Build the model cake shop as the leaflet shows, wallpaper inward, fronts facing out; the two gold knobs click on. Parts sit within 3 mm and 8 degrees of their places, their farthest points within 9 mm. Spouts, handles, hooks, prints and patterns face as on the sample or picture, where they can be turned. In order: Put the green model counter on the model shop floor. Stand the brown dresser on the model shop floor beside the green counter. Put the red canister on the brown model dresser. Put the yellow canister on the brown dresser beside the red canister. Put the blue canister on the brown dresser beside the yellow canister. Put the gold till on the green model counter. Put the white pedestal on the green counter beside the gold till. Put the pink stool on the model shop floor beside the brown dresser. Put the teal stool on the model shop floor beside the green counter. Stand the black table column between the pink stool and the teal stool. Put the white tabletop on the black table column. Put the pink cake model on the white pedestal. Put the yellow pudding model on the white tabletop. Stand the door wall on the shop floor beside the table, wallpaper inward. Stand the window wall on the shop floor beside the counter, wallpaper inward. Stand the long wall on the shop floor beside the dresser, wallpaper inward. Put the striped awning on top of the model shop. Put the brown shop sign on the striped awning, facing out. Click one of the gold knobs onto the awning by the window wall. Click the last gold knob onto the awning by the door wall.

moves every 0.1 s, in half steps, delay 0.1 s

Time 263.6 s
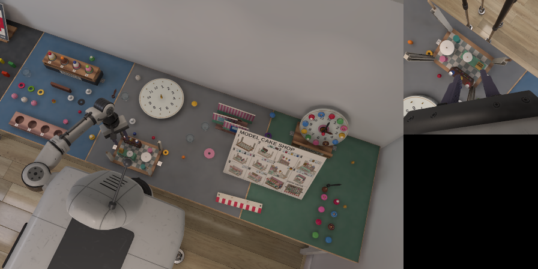C570 R417878379516595474413501451041e363808319

R393506550504492505500e496508491
R395510549504492505500e497510499
R395510549504494505500e498512505
R395512549506494504500e499516516
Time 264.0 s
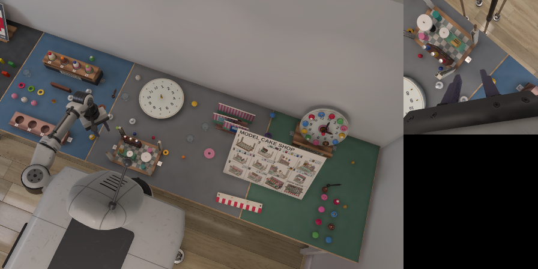C570 R395879390515596477416500446041e362809318

R393516550504492505500e500518518
R393518550504492505500e502518528
R396520551504492505500e504522536
R398524550504494505500e505526540
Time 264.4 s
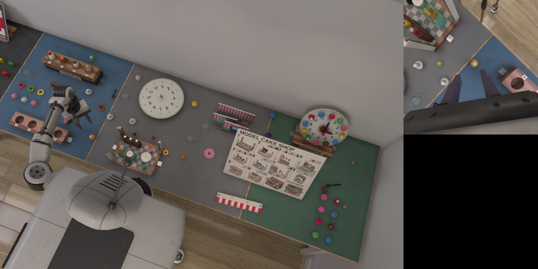C570 R373882400514597481419501442041e362813322

R398530550504494505500e509530547
R399536549505494506500e511534552
R403542548505492506500e515540555
R418548541504494505500e517540560
